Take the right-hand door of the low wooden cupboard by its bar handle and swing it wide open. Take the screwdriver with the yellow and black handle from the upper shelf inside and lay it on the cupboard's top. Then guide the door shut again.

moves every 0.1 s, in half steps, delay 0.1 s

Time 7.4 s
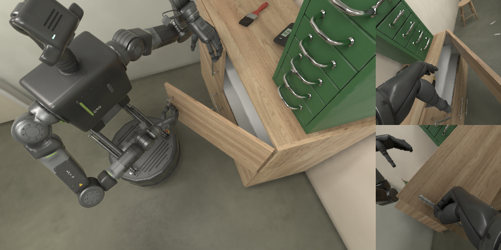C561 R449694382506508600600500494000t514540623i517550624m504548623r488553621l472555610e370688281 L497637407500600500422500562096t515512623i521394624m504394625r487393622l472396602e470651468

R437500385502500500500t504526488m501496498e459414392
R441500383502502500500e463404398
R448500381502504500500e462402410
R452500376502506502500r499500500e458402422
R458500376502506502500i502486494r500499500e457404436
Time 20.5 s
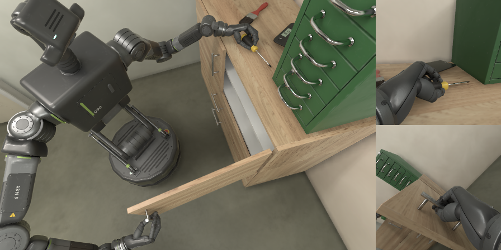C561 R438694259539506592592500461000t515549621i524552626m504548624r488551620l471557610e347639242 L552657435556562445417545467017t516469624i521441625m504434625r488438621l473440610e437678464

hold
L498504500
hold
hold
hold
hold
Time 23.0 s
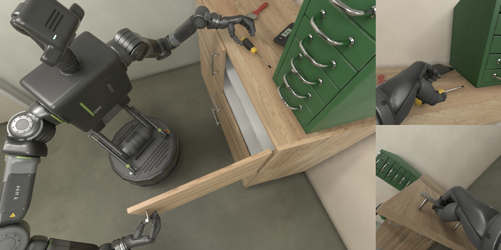C561 R438694259539506592592500461000t515549621i524552626m504548624r488551620l471557610e347639242 L544645433555562445417545467042t515482625i521425625m504425625r487425622l472422609e437676467

L490490498
hold
hold
R484500499498502500500
R477500511498500500500
R470500533498498502500
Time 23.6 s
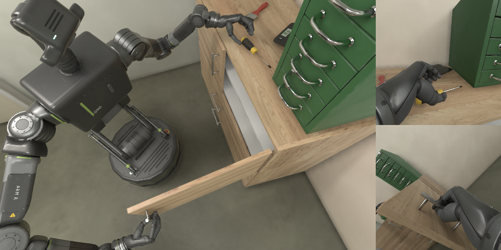C561 R438694260538505592592500462000t515549621i524552626m504548624r488551620l471557610e347639242 L543643432555562444417545468042t515482625i521425625m504425625r487425622l472422609e437675467

R466500548
R463500570498500502500
R462498588498498500500
R463498604498494500500
R467498615498490500500l501496499
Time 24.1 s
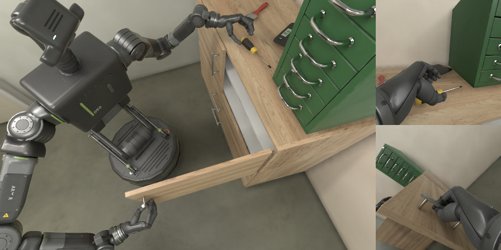C561 R433694273536506593593500464000t515549621i524552626m504548624r488551620l471557610e341638243 L542643432555562444417545468042t515482625i521425625m504425625r487425622l472422609e437675467

R472498623498488500500 L498496498
R480496625498486500500t503519490e502510502
R486496627500484500500
R492498630500482500500
R496500630500482500500
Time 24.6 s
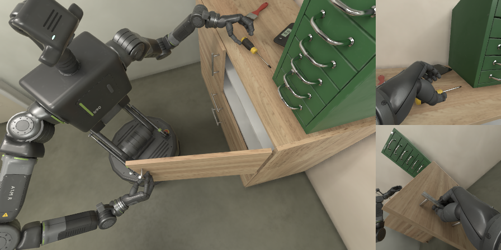C561 R427694301526507596596500473000t515549621i524550626m504548624r488551620l472555609e339640244 L542643432555562444417545468042t515482625i521425625m504425625r487425622l472422609e437675467

R502498632498480500500l500499500 L498498500
R510498627498480500500l499500500
R516498627498480500500t504520489i495484493
R522498625500482500500i496485493l499499500
R528498623500484500500t504522488m500494497
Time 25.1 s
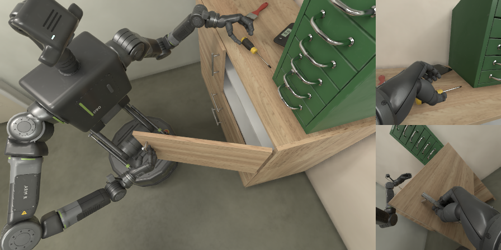C561 R428694331512507599599500488000t515548621i524549625m504547624r488551620l472554609e348650246 L542643432555562444417545468042t515482625i521425625m504425625r487425622l472422609e437675467

R536500620500486500500i497484493
R543500618498488500500t505521489i501480491l502497499
R549500614
R555500613500496500500i497483492 L500498500
R561500609500500502500t505521489
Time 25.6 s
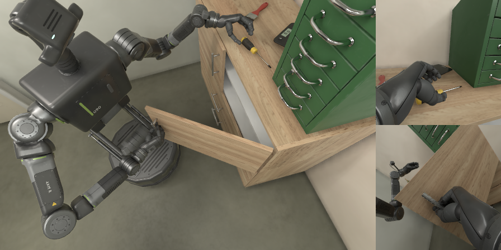C561 R436694363501507600600500499000t513548621i522549625m503546624r488550620l472552609e365672260 L542643432555562444417545468042t515482625i521425625m504425625r487425622l472422609e437675467

R565500605500502502500l500499500
R571500601500508500500
R576500596500514500500
R578500588498518500500t505521489
R574500578498522500500l501499500
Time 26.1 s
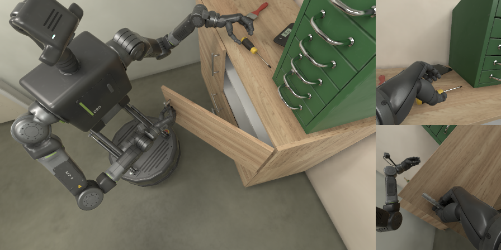C561 R449694386504506600600500496000t514548621i523548625m503546624r488550620l472552609e371688282 L542643433555562444417545468042t515482625i521425625m504425625r487425622l472422609e437675467

R569500563500522500500t506521489e483552651
R558500549500522502500l501498499e482534635
R545500532500518502500e485520603
R533500518500514502500e490510576
R520500505500508500500l501499500e494504544
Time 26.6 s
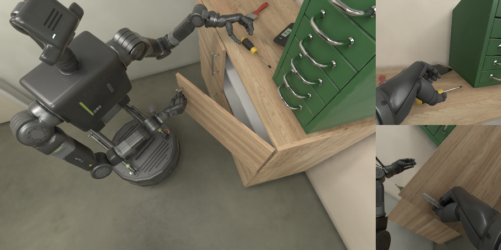C561 R463694402519507598598500481000t514548621i523548625m503546624r488550620l473551609e368699313 L542643433555562444417545468042t515482625i521425625m504425625r487425622l472422609e437675467

Rt507521489i496484492
L500498496
hold
hold
R504500490t504511495i498492497m501497499l500499500
R505500488t499500500i499500500m500499500l499500500
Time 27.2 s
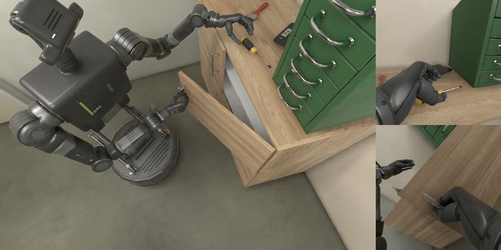C561 R465694404523507597597500477000t514548621i523548625m503546624r488550620l473552609e366700319 L542643432555562444417545468042t515482625i521425625m504425625r487425622l472422609e437675467

R503500486t500499500i499500500m500501500r500501500l500501500
R503500484t500499500i500504501m500502500r500502500l500502500
R503500484t500499500m500503500r500503500l501503500
R503500484t500498500i501502500m499504500r500504500l500503500
R499500476t500489501i500509499m499512500r500509501l500511500
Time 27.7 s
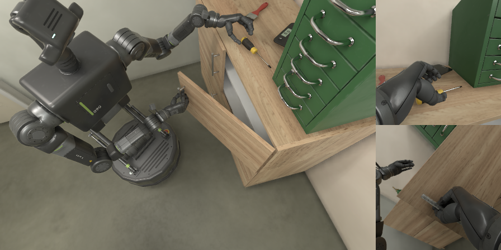C561 R465694402523507597597500477000t514544622i523551626m503547624r488553620l473554609e366700318 L542643433555562444417545468042t515482625i521425625m504425625r487425622l472422609e437675467

R496500466t501479502i500516500m499519503r499515502l498513500
R492498456t501474501i499515499m500515502l500511500
R488498447t501483501i498513500m500508500r500506500l501508500
R485488429500500496500t500497500m502506499r501505500l501507500
R488480411498502492500t500505500
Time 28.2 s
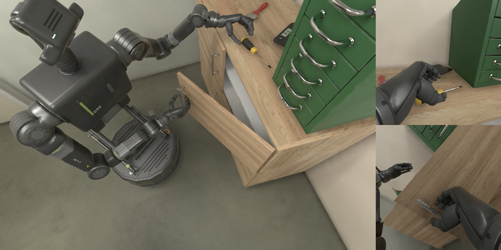C561 R464694394523507597597500477036t515517624i522569625m502566625r487568621l473570610e365699311 L542643432555562444417545468042t515482625i521425625m504425625r487425622l472422609e437675467

R513464398497506486500
R543452400497508482500
R576444407497510480500 L500498498
R594444418497510482500
R602442427497510484500
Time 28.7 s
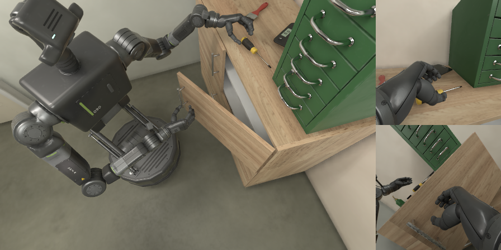C561 R472684372529506596595488472033t515522624i521571626m504571625r488572621l473574610e369694292 L542643432555562444417545468042t515482625i521425625m504425625r487425622l472422609e437675467

R601442431495512484500
R595446440495510486500
R584456456497510488500
R565470483498506492500
R544486504
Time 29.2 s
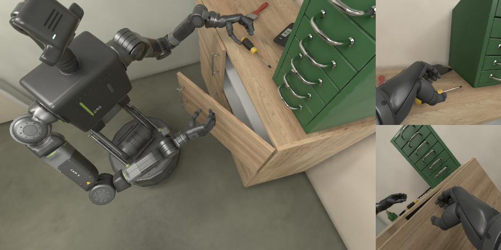C561 R495673358537506593591476466033t515522624i521571626m504571625r488572621l473574610e387682283 L542643432555562444417545468042t515482625i521425625m504425625r487425622l472422609e437675467

R529494517
R523498517498500500500
R527498523
R535498528496502500500
R546498534494502500500m500501501
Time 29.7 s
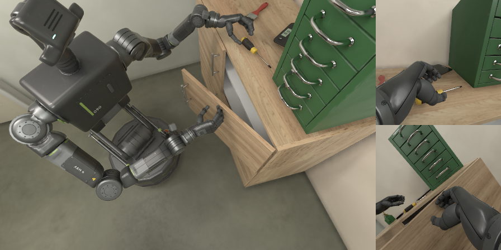C561 R503672362537506593590475466033t515522624i521570625m504570625r488572621l473574610e395679286 L542643432555562444417545468042t515482625i521425625m504425625r487425622l472422609e437675467

R556496539494500502500
R562496537494500502500m500502501
R562496535494500502500
R555498527m500501500
R547496520496500502500
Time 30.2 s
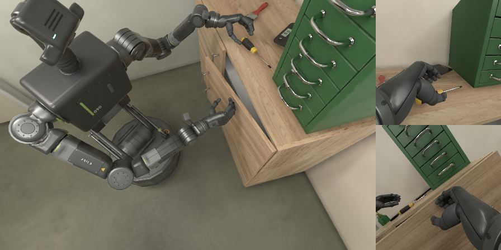C561 R517672371537511592590474467034t515522624i521571625m504572626r488572621l473574610e408673295 L542643432555562444417545468042t515482625i521425625m504425625r487425622l472422609e437675467

R535498514496502502500m500499500
R528496509
R522498507496500500500
R522496507
R520496507498500500500
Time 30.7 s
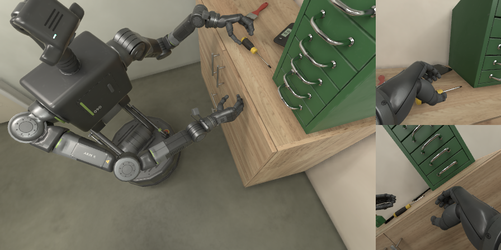C561 R525672374537514592591473467033t515522624i521571625m504571626r488572621l473574610e418663300 L542643432555562444417545468042t515482625i521425625m504425625r487425622l472422609e437675467

R518496507
R512498505m500502500
R508498504m499505501
Rm499508502r499504501
Rm499510502r499506501 L500500500
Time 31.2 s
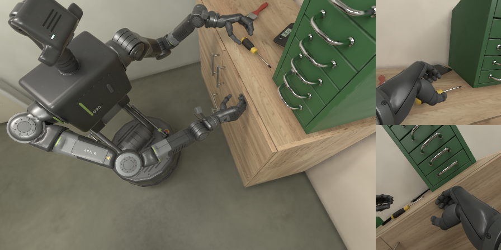C561 R527672374539514591590473466030t515522624i521571625m505564624r488567621l473574610e420662302 L542643432555562444417545468042t515482625i521425625m504425625r487425622l472422609e437675467

R502500504m499512502
R496500502m499513503r499508502 L498494498
R488500497m499514503r499509502 L492484498
R478498491500496500500m499514503 L482468495
R469498483500494500500m499513502 L472448491
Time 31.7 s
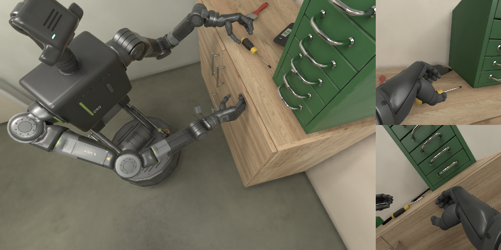C561 R526672374538515591590473467034t515522624i521571625m504572625r487575622l473574610e418664301 L541641432555562444417545468042t515482625i521425625m504425625r487425622l472422609e437675468

R453496474500494498500r500499500 L465434488
R436496465500492498500m500498500r500497499 L461430488
R418496456500490498500m501492499r500496499 L462438490
R402494447500488496500m501492499 L472452495
R404496459500486496500 L482470495
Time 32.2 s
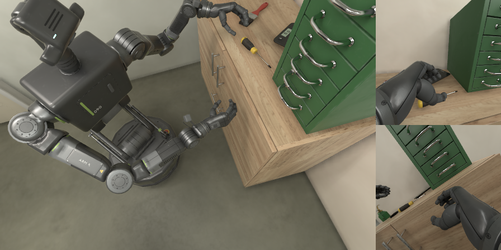C561 R511671365533514593592472472035t515522624i521571625m504573626r487572622l473574610e408668286 L533627430555562444417545468042t515482625i521425625m504425625r487425622l472422609e441670471

R417498482502486496500
R447500510 L496494500
R481500525
R501500526
hold
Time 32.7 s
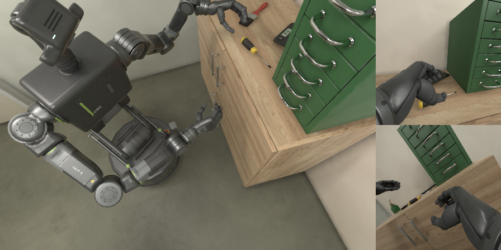C561 R500672365527513595593471477034t515522624i521571625m504571626r487572622l473574610e402670279 L533626430555562444417545468042t515482625i521425625m504425625r487425622l472422609e442669471

hold
hold
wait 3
L500496502
hold
hold
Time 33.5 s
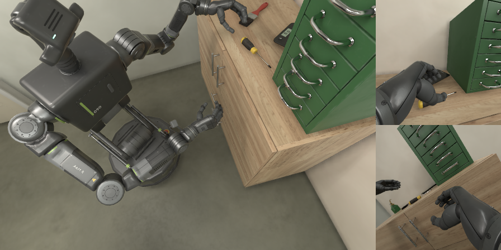C561 R501672366527513595593471478034t515522624i521571625m504571626r487572622l473574610e402670281 L533626430555562444417545468042t515482625i521425625m504425625r487425622l472422609e442669471

hold
hold
hold
hold
hold
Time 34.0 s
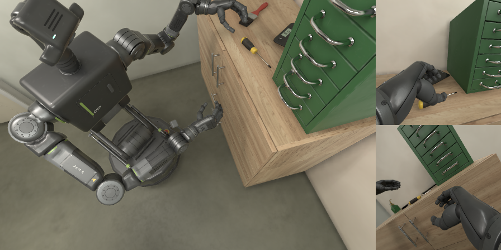C561 R501672366527513595593471478034t515522624i521571625m504571626r487572622l473574610e402670281 L533626430555562444417545468042t515482625i521425625m504425625r487425622l472422609e442669471

hold
hold
hold
hold
hold
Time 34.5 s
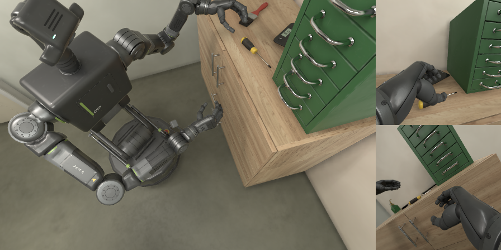C561 R501672366527513595593471478034t515522624i521571625m504571626r487572622l473574610e402670281 L533626430555562444417545468042t515482625i521425625m504425625r487425622l472422609e442669471

done
